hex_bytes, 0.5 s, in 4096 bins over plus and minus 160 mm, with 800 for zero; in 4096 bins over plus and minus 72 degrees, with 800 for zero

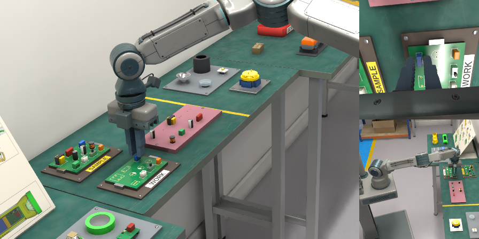R -149 661 1253, -1 100 1, 86 1 -51, 13. Camera 700, -3 42 91, 100 7 0

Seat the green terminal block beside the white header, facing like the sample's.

A8C86B70F800800800C89
